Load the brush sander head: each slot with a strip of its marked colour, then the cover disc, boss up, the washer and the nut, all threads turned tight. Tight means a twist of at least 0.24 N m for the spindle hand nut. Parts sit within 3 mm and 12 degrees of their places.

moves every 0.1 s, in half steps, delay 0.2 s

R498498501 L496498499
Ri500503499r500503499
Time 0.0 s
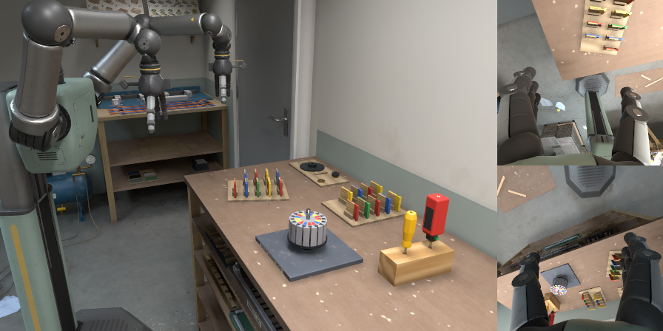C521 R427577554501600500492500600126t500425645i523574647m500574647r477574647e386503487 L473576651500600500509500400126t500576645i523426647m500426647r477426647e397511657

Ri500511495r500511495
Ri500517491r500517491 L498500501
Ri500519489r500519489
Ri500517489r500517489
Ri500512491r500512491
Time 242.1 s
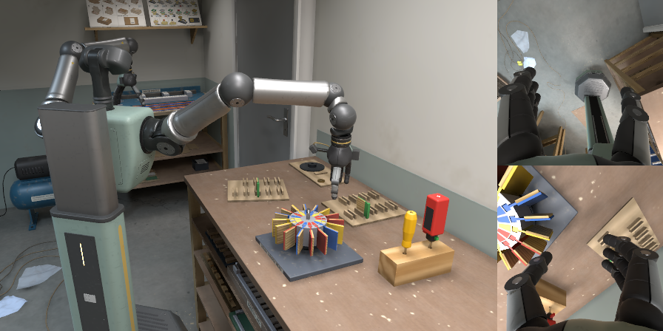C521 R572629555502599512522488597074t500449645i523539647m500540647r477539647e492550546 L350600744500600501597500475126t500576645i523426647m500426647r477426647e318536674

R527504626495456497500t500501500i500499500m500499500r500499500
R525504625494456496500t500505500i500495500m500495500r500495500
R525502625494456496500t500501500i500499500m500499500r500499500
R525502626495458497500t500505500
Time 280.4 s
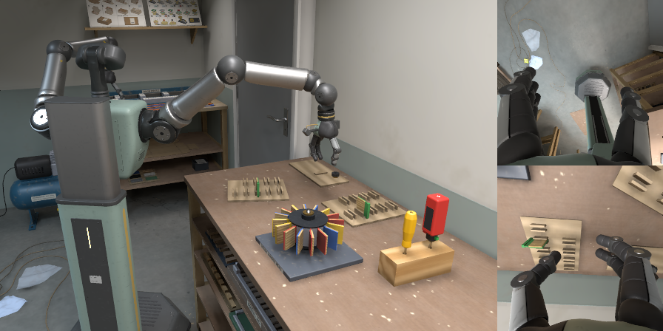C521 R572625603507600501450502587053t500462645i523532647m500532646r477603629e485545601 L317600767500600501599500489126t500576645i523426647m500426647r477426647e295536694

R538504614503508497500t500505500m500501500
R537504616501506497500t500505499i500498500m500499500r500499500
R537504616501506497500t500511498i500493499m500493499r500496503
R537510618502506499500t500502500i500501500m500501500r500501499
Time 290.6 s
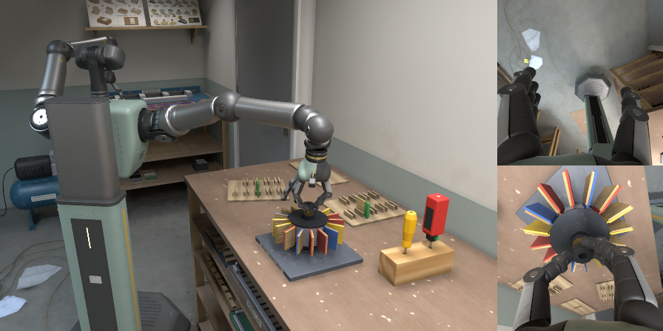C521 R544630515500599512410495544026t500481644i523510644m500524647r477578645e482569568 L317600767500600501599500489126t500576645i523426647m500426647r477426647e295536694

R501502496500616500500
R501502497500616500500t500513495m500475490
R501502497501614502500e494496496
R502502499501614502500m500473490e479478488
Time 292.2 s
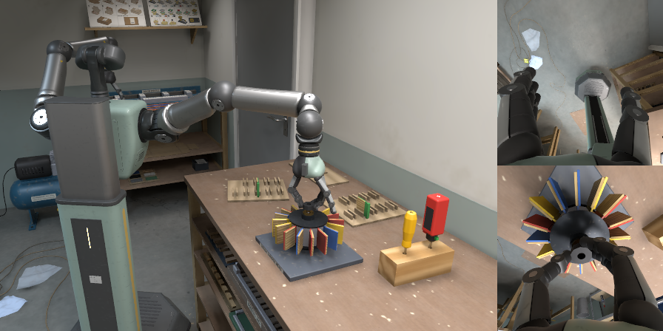C521 R542630515499599489586495450025t500480645i523509644m500523647r477578645e481562571 L317600767500600501599500489126t500576645i523426647m500426647r477426647e296536694

hold
Rt500514495i500501500m500480493
Rt500505498i500501500m500492498
Rt500499500m500500501
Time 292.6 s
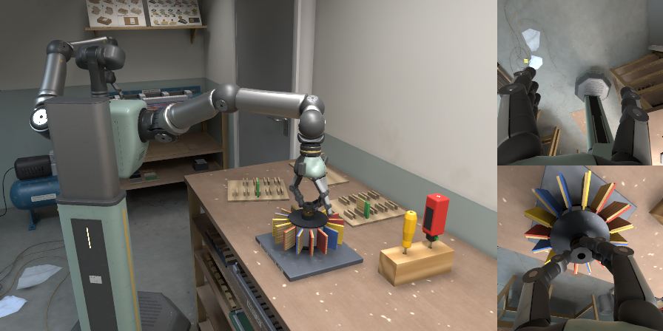C521 R542630515499599489583495444027t500478645i523509644m500523647r477578645e482563571 L317600767500600501599500489126t500576645i523426647m500426647r477426647e295536694

Rm500501500
Ri500502500
Rt500500499m500501499
Rt500498500i500504501m500503500
Rt500494500i500512502m500506500r500507496
Rt500490500i500521502m500508500r500514492
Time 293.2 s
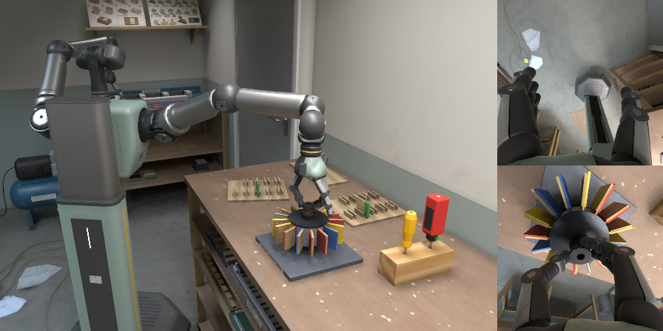C521 R543630515499599489583495445031t500476645i523510643m500525647r477578645e482563571 L317600767500600501599500489126t500576645i523426647m500426647r477426647e295536694

Ri500518502m500505500r500519488
Rt500496500i500510502m500502500r500516490
Ri500503501m500499500r500511492
R496500499500498500500r500507495
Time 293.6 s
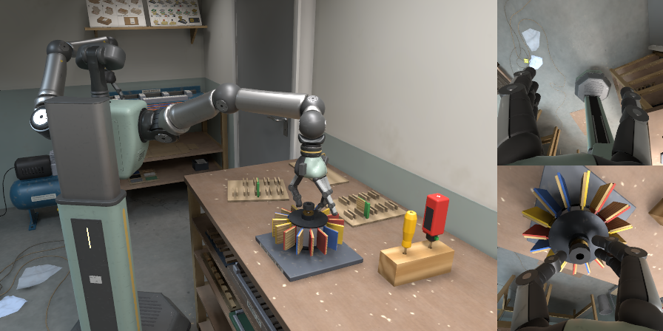C521 R543630515499599488583495445046t500468645i523529646m500531647r477597634e482563571 L317600767500600501599500489126t500576645i523426647m500426647r477426647e295536694

R497500499500480500500r500503497
R497498497502456499500r500503497
R497498497502430499500
R497498497502414499500
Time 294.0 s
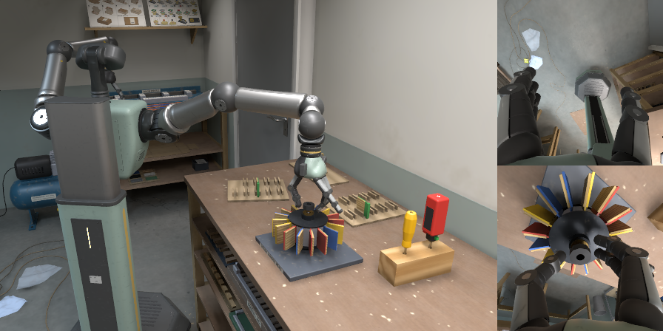C521 R543630515500599489591495459044t500468645i523529647m500530647r477601630e479561570 L317600767500600501599500489126t500576645i523426647m500426647r477426647e295536694

R497498497504400499500
R497498499504394499500
R499498498502392499500
R499498498503390501500
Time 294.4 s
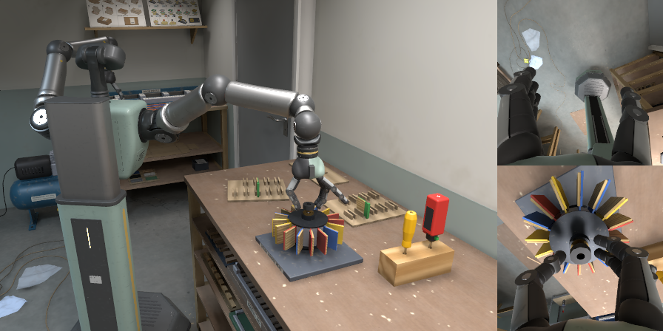C521 R543630515507600493596496528044t500468645i523529647m500530647r477602629e472555567 L317600767500600501599500489126t500576645i523426647m500426647r477426647e295536694

R499498498503390501500
R500500500501392502500
R500498500500392500500
R498498501500392500500
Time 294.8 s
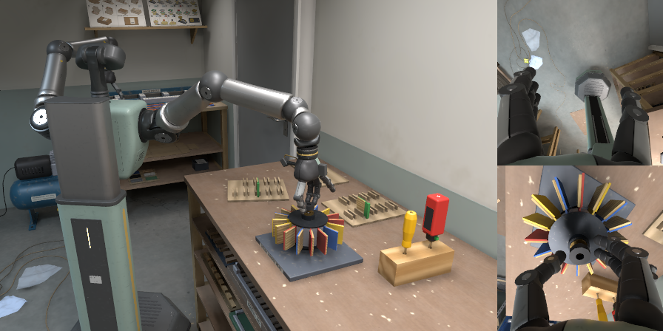C521 R544630515507600500544497590044t500468645i523529647m500530647r477602629e472553568 L317600767500600501599500489126t500576645i523426647m500426647r477426647e296536694

R498498501500392500500
R498498501498392501500
R496498501498392501500
R496498501498392501500
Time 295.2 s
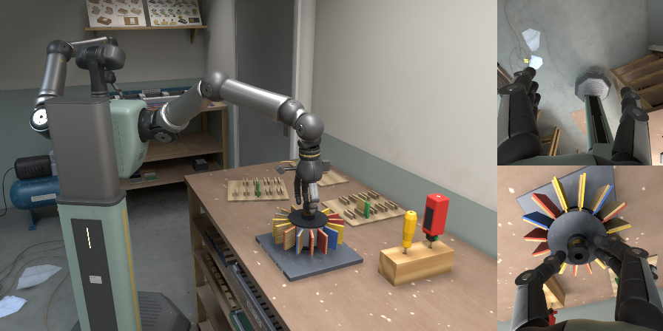C521 R544630516503600504466498594044t500468645i523529647m500530647r477602629e473553569 L317600767500600501599500489126t500576645i523426647m500426647r477426647e296536694

R496498501497392499500
R496496499497390499500
R494496500499392498500
R494498500499392498500
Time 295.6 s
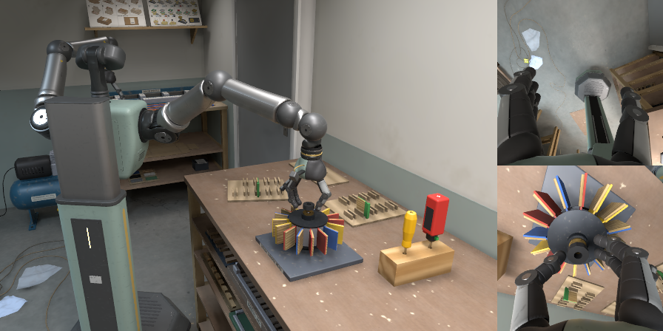C521 R543630517499600502405499530044t500468645i523529647m500530647r477602629e475553571 L317600767500600501599500489126t500576645i523426647m500426647r477426647e296536694

R493498498499394496500
R493498498499404496500
R493498498499420496500
R494498496501438497500
